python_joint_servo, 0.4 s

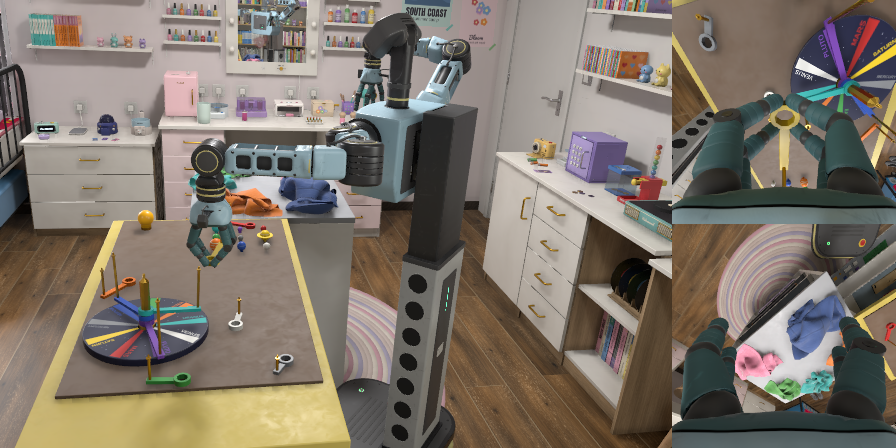R joints 14 130 -7 102 -50 91 95, 350 -446 371, 0 0 -100, 0 100 0, 112, tips 19 -66 131, 19 66 131, -19 66 131, -19 -66 131. L joints 79 132 -81 102 -83 89 -1, 151 632 212, 0 0 -100, 88 48 0, 2, tips 19 9 129, 19 -9 129, -19 -13 131, -19 14 131. Torso joints 725. Base. Camera -668 1555 766, 46 -81 -36, -86 -51 5
right.servo_j([0.236, 2.264, -0.125, 1.779, -0.880, 1.582, 1.652])
right.gripper.move(0.112)
right.move_thumb(0.019, -0.066, 0.131)
right.move_index(0.019, 0.066, 0.131)
right.move_middle(-0.019, 0.066, 0.131)
right.move_ring(-0.019, -0.066, 0.131)
left.servo_j([1.371, 2.310, -1.407, 1.785, -1.443, 1.561, -0.017])
left.gripper.move(0.002)
left.move_thumb(0.019, 0.009, 0.129)
left.move_index(0.019, -0.009, 0.129)
left.move_middle(-0.019, -0.013, 0.131)
left.move_ring(-0.019, 0.014, 0.131)
torso.move(0.725)
base.move(0.000, 0.000, 0.000)

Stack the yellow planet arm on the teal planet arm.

right.servo_j([0.232, 2.268, -0.118, 1.784, -0.876, 1.581, 1.659])
left.servo_j([1.370, 2.302, -1.412, 1.772, -1.444, 1.558, -0.022])
left.gripper.move(0.000)
left.move_thumb(0.019, 0.006, 0.127)
left.move_index(0.019, -0.001, 0.126)
left.move_middle(-0.019, -0.001, 0.126)
left.move_ring(-0.019, 0.003, 0.126)
base.move(0.011, -0.015, -0.180)
